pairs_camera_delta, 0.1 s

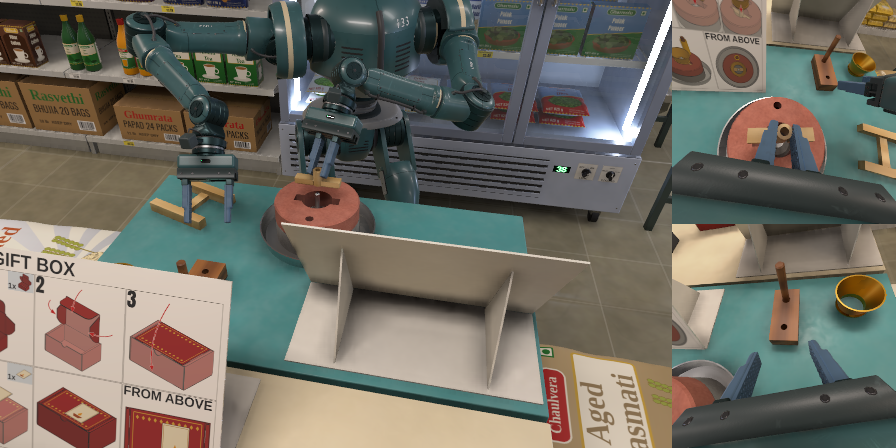R -252 -14 1011, 1 100 -7, -100 1 -3, 67. L -36 -109 1045, -30 95 -6, -91 -26 33, 18. Base. Camera 722, 0 -79 -62

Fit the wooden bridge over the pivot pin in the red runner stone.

R: position x=+0 y=+0 z=+0 | L: position x=-1 y=+6 z=+6 rotation rx=+0.1 ry=-0.5 rz=-0.5 grip=-18 | base forward=+0 left=+0 turn_left=+0.0
